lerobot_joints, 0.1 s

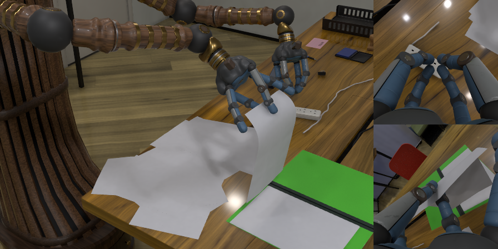R joints 15 93 -105 84 34 -66 -87, 958 22 315, 85 -5 -53, -53 2 -85, 0, tips 0 -8 183, 126 0 172, 0 9 183, -126 0 172. L joints 63 55 -61 67 75 -76 81, 814 533 111, 42 -41 -81, -9 -91 41, 15, tips 0 17 179, 17 0 179, 0 -17 178, -17 0 179. Torso joints 327. Base. Camera 1471 -1064 998, -50 69 -52, 82 58 -2
{"right_j1.pos": 15.4, "right_j2.pos": 93.3, "right_j3.pos": -105.2, "right_j4.pos": 83.9, "right_j5.pos": 33.6, "right_j6.pos": -66.1, "right_j7.pos": -87.4, "right_grip.pos": 0, "right_thumb_x.pos": 0.0, "right_thumb_y.pos": -8.0, "right_thumb_z.pos": 182.6, "right_index_x.pos": 125.8, "right_index_y.pos": 0.0, "right_index_z.pos": 171.7, "right_middle_x.pos": -0.1, "right_middle_y.pos": 9.2, "right_middle_z.pos": 183.4, "right_ring_x.pos": -125.8, "right_ring_y.pos": -0.4, "right_ring_z.pos": 171.9, "left_j1.pos": 62.8, "left_j2.pos": 55.1, "left_j3.pos": -61.4, "left_j4.pos": 67.3, "left_j5.pos": 75.4, "left_j6.pos": -75.7, "left_j7.pos": 80.6, "left_grip.pos": 8, "left_thumb_x.pos": 0.0, "left_thumb_y.pos": 17.3, "left_thumb_z.pos": 179.0, "left_index_x.pos": 17.3, "left_index_y.pos": -0.2, "left_index_z.pos": 178.7, "left_middle_x.pos": 0.2, "left_middle_y.pos": -17.3, "left_middle_z.pos": 178.5, "left_ring_x.pos": -16.8, "left_ring_y.pos": 0.1, "left_ring_z.pos": 178.6, "t1.pos": 326.9, "forward.pos": 0.0, "left.pos": 0.0, "turn_left.pos": 0.0}

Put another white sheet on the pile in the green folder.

{"right_j1.pos": 14.5, "right_j2.pos": 92.4, "right_j3.pos": -106.1, "right_j4.pos": 76.8, "right_j5.pos": 30.5, "right_j6.pos": -61.6, "right_j7.pos": -87.6, "right_grip.pos": 0, "right_thumb_x.pos": 0.0, "right_thumb_y.pos": 1.6, "right_thumb_z.pos": 177.2, "right_index_x.pos": 125.9, "right_index_y.pos": 0.0, "right_index_z.pos": 171.6, "right_middle_x.pos": 0.1, "right_middle_y.pos": -3.9, "right_middle_z.pos": 177.4, "right_ring_x.pos": -125.9, "right_ring_y.pos": -0.5, "right_ring_z.pos": 171.8, "left_j1.pos": 62.9, "left_j2.pos": 55.3, "left_j3.pos": -61.3, "left_j4.pos": 67.6, "left_j5.pos": 75.5, "left_j6.pos": -75.9, "left_j7.pos": 80.9, "left_grip.pos": 8, "left_thumb_x.pos": 0.0, "left_thumb_y.pos": 17.2, "left_thumb_z.pos": 178.9, "left_index_x.pos": 17.5, "left_index_y.pos": -0.5, "left_index_z.pos": 178.6, "left_middle_x.pos": 0.3, "left_middle_y.pos": -17.4, "left_middle_z.pos": 178.5, "left_ring_x.pos": -16.9, "left_ring_y.pos": 0.3, "left_ring_z.pos": 178.6, "t1.pos": 322.9, "forward.pos": 0.0, "left.pos": 0.0, "turn_left.pos": 0.0}
